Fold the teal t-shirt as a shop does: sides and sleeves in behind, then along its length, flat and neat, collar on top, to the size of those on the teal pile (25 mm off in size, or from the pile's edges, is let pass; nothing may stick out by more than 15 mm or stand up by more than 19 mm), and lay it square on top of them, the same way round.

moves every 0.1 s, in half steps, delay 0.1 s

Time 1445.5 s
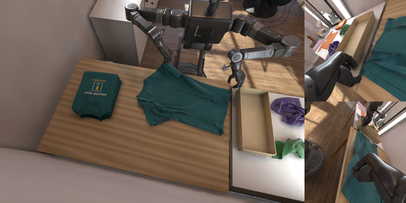C566 R523738440496600492587500451000t514544624i522549625m508553628r487547622l472549609e459697516 L638744391500600500437500578030t515476625i521431626m504430625r488430622l473429610e700684422

R486500503 L496502497500482500500e477486487
R488500504 L495504498500482500500
R488498504 L496502497500482500500e476486488
R488500502 L496500497500482500500e477482490
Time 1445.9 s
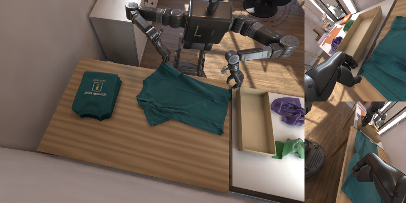C566 R520738440496600493587499451000t514544624i522549625m508553628r487547622l472549609e460697519 L637745391500600500427500568030t515476625i521431626m504430625r488430622l473429610e695681419

R488502504 L496502497500484500500e475480491
R490500503 L495502498500486500500
R492498502 L497502499500486500500e480488492
R494500501 L497502499500488500500
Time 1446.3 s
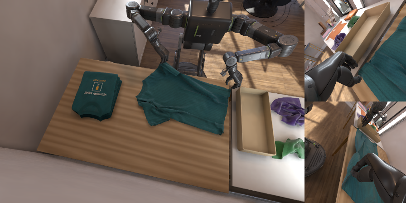C566 R517738441496600492587499451000t514544624i522549625m508553628r487547622l472549609e460697521 L636745390500600500419501559030t515476625i521431626m504430625r488430622l473429610e690678417

R494500501 L497500499500490500500e486484494
R496498502 L500500500
hold
hold
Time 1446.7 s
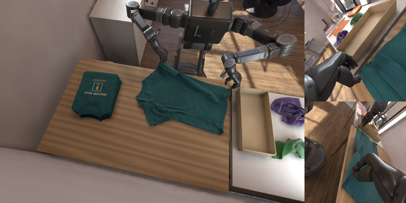C566 R515739441496600493587500451000t514544624i522549625m508553628r487547622l472549609e461697522 L635746390501600500415501553030t515476625i521431626m504430625r488430622l473429610e687675416

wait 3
R503498501
hold
hold
R503498501
hold
hold
L506504499500498500500
L512508498500496500500
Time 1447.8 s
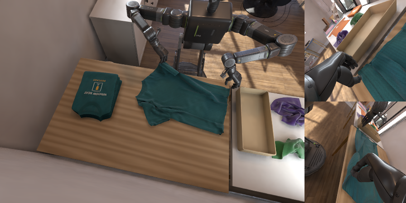C566 R516739441496600492587500451000t514544624i522549625m508553628r487547622l472549609e461697522 L635746390501600500415501553030t515476625i521431626m504430625r488430622l473429610e687675416

L517512498
L517516498500496500500
L517518498500494500500
L517518498500494500500
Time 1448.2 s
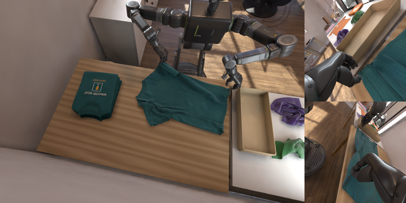C566 R516739441496600492587500451000t514544624i522549625m508553628r487547622l472549609e461697522 L638749389501600500414501551030t515476625i521431626m504430625r488430622l473429610e689677416

L515522499500494500500
L512524498
L508524498498496501500
L504524500498496501500
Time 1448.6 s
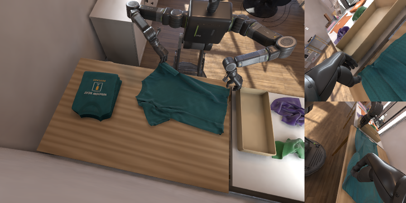C566 R516739441496600492587500451000t514544624i522549625m508553628r487547622l472549609e461697522 L641753389501600500412501547030t515476625i521431626m504430625r488430622l473429610e690680416

L503524501500496500500
L502524499e490506494
L503524501e495506496
L503520501
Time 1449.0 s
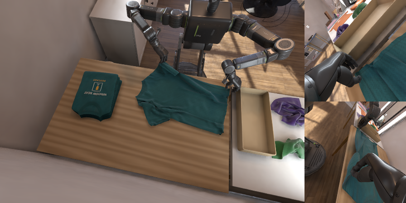C566 R516739441496600492587500451000t514544624i522549625m508553628r487547622l472549609e461697522 L641759389501600500411501545030t515476625i521431626m504431625r488430622l473429610e689683415

L501518502
L500512500
L501508502
hold
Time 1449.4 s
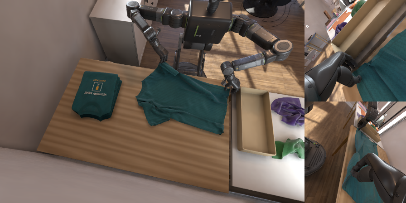C566 R516739441496600492587500451000t514544624i522549625m508553628r487547622l472549609e461697522 L641763389501600500411501545030t515476625i521431626m504430625r488430622l473429610e689685414

hold
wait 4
L500500500t500494500i500506500m500505500r500506500l500505500
L498502501
L496502502499500498500t500494500i500506500m500505500r500506500l500505500
